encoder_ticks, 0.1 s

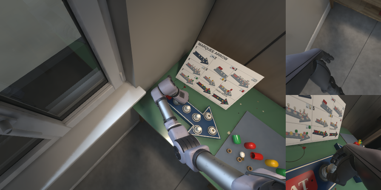R joints 16 -6 63 -39 -97 119, 438 -322 895, 0 -1 -100, -42 -91 0, 30, tips 15 25 124, 23 71 125, 5 69 125, -12 42 58, -27 39 53. L joints -34 0 51 6 -32 0, -168 256 660, -79 -9 -61, -61 -3 79, 96, tips 15 12 123, 26 -105 124, 5 -106 125, -16 -106 122, -40 -102 103. Torso joints 646. Base. Camera 214 -15 1733, 35 -10 -93, -27 -96 0
2227,1977,2761,1605,949,3404,30,15,25,124,23,71,125,5,69,125,-12,42,58,-27,39,53,1656,2049,2625,2117,1687,2044,96,15,12,123,26,-105,124,5,-106,125,-16,-106,122,-40,-102,103,646,0,0,2048

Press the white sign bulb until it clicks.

2225,1977,2764,1603,952,3398,34,15,23,124,23,72,125,5,70,125,-12,40,64,-27,37,58,1656,2049,2625,2117,1687,2044,96,15,12,123,26,-105,124,5,-106,125,-16,-106,122,-40,-102,103,646,0,0,2048
